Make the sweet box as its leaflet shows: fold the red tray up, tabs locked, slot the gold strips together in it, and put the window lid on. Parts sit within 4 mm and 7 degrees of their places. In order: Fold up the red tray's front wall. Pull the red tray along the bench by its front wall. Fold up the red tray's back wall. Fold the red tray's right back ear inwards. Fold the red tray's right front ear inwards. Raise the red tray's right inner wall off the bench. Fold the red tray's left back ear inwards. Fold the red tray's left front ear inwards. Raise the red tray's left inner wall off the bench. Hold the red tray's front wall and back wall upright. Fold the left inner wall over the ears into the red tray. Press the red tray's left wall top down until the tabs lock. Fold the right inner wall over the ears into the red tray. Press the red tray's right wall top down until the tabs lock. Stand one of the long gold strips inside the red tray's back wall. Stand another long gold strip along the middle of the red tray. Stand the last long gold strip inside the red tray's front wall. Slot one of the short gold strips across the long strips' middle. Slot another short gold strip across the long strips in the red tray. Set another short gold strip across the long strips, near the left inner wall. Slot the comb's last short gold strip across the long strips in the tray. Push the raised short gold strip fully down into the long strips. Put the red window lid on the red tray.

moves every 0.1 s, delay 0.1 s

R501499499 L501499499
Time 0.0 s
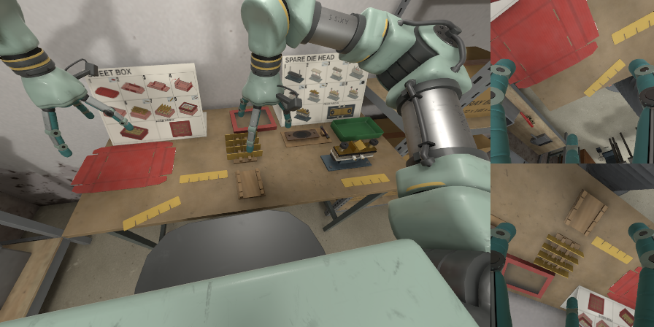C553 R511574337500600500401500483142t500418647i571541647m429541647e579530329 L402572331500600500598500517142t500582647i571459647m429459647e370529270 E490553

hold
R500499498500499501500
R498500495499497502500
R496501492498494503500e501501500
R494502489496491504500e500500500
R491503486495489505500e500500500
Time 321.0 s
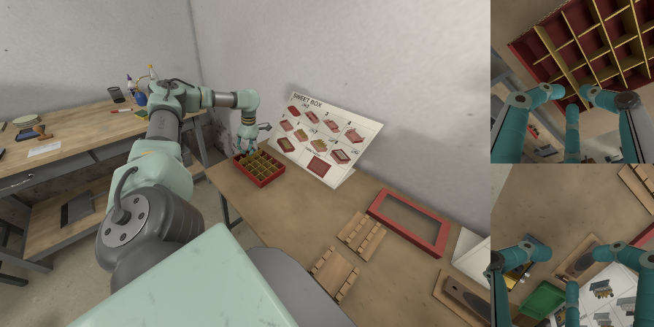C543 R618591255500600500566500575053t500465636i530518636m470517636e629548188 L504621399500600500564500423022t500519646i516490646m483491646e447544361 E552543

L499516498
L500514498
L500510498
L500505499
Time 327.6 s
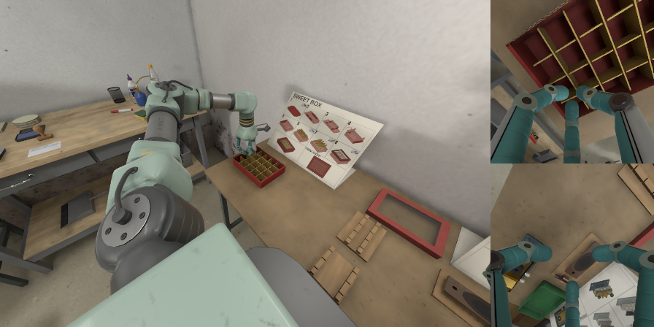C543 R618591255500600500566500575053t500465636i530518636m470517636e629548188 L504621400503600500564498423012t500514647i512493647m489493646e445545360 E552543

hold
L499482498
L499469498
L500468498
hold
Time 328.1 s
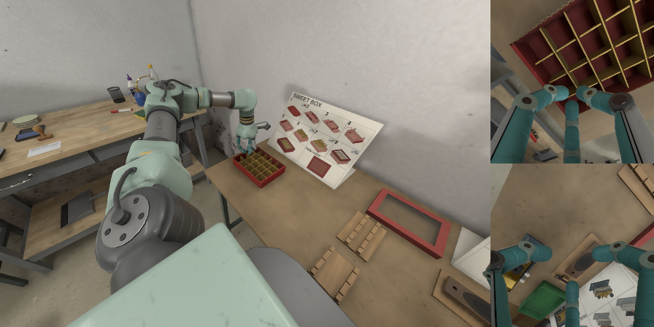C543 R618591255500600500566500575053t500465636i530518636m470517636e629548188 L503616399503600500564498423012t500514647i512493647m489493646e444543360 E552543

hold
hold
hold
hold
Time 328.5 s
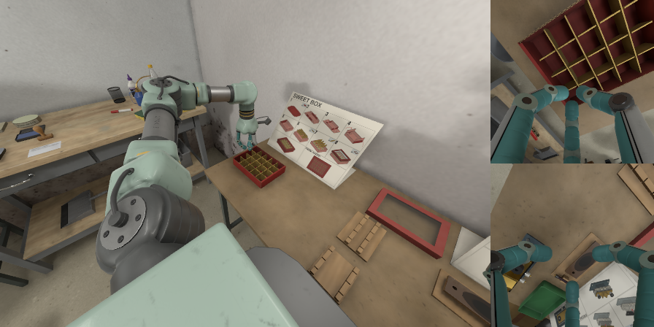C543 R618591255500600500566500575053t500465636i530518636m470517636e629548188 L504613400503600500564498423012t500514647i512493647m489493646e444543360 E552543

B500497496
B500490485
B500480468
B500470451
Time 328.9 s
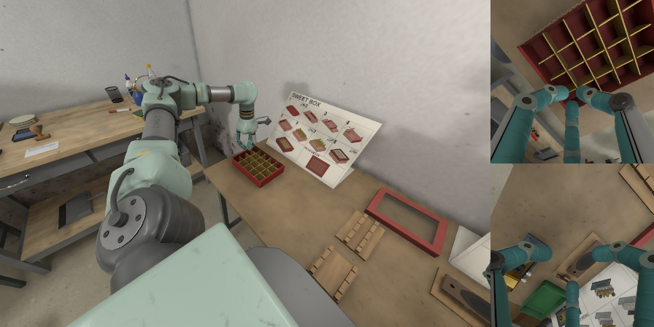C543 R618590255500600499566500575053t500465636i530518636m470517636e631548183 L504614399504600499564497423012t500514647i512493647m489493646e448543358 E552543

B500461438
B500455430
B500453426
B500454427
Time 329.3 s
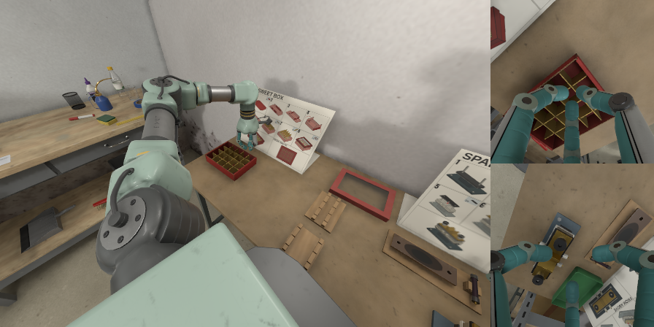C543 R618591255500600500567500575053t500465636i530518636m470517636e629548181 L504613399503600500564498423012t500514647i512493647m489493646e449543359 E552543

B499458433
B499464444
B500474458
B501484475
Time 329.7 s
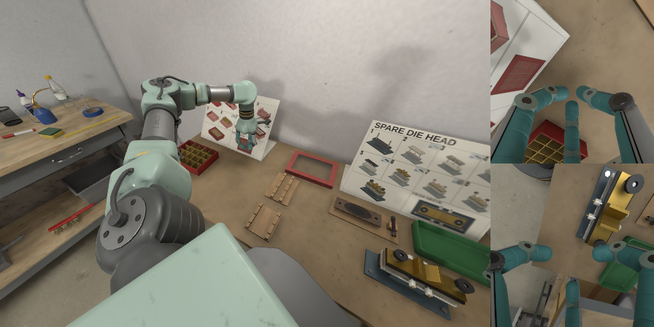C543 R617591256500600500566500575053t500465636i530518636m470517636e628547186 L503613400503600500564498423012t500514647i512493647m489493646e445543360 E552543

hold
hold
hold
hold
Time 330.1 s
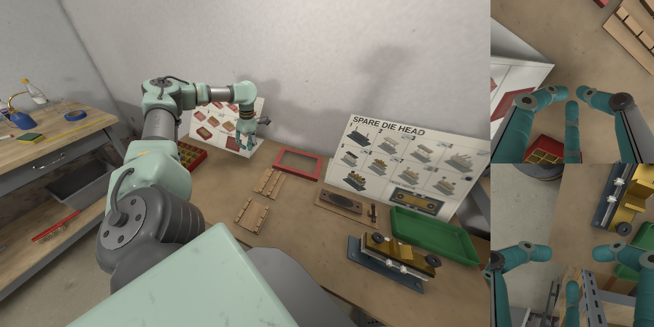C543 R617591256500600500566500575053t500465636i530518636m470517636e629548188 L503613400503600500564498423012t500514647i512493647m489493646e444543360 E552543

hold
hold
hold
hold
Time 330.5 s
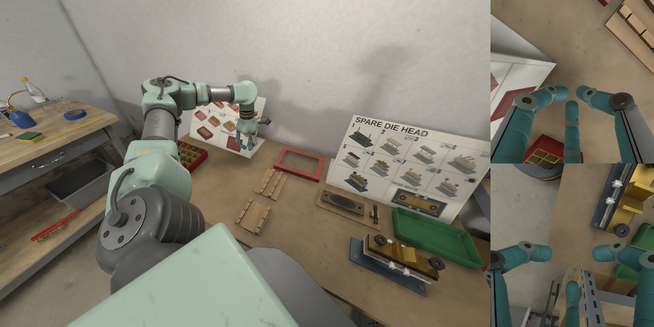C543 R618591255500600500566500575053t500465636i530518636m470517636e629548188 L504613399503600500564498423012t500514647i512493647m489493646e444543360 E552543

hold
hold
hold
hold
